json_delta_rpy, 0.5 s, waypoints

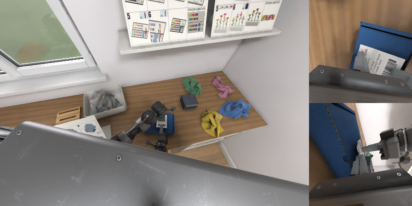R 365 17 91, 96 12 -24, 24 3 97, 0. L 462 21 86, 28 -13 -95, -95 -16 -26, 0. Base. Head 12 58. Camera 116 16 807, 52 11 -85, 21 -98 0

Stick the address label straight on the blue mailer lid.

{"right": {"position": {"x": 0.3, "y": -1.0, "z": -0.2}, "grip": 0.13}, "left": {"position": {"x": -0.7, "y": -0.4, "z": -4.1}, "rotation": {"roll": 0.0, "pitch": 0.2, "yaw": -0.1}}, "head": {"pan": 0.1, "tilt": -0.2}}
